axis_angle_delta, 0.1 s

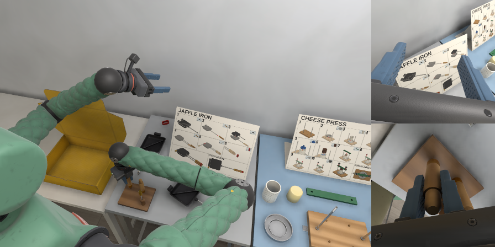R 484 136 94, 0 0 -100, 94 -35 0, 20. L 683 33 559, 80 -44 -41, -52 -85 -9, 70. Base. Camera 45 -408 1136, 61 33 -72, 46 -89 -1

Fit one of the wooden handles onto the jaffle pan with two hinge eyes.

right position: 0.7 -0.7 2.9; rotation: 0.48 -0.09 0.87 2.0; gripper: 0.0
left position: 0.0 0.0 0.0
base: 0.0 0.0 0.0
